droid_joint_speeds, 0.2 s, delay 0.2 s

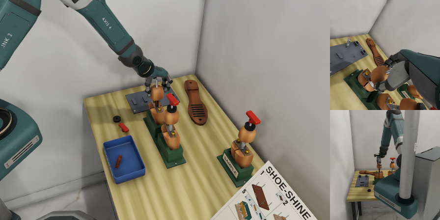R joints 28 36 113 -7 0, 558 -244 981, 0 0 -100, 89 -46 0, 51, tips 15 12 125, 21 79 126, 4 79 125. Torso joints 743. Base. Camera -188 -633 1687, 65 31 -69, 46 -89 4

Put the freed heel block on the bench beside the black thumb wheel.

[0.00, -0.14, 0.02, 0.11, 0.00, 0.65, 0.002, 0.016, -0.004, -0.002, -0.011, -0.001, 0.000, -0.009, -0.002, 0.000, 0.000, 0.000, 0.00]
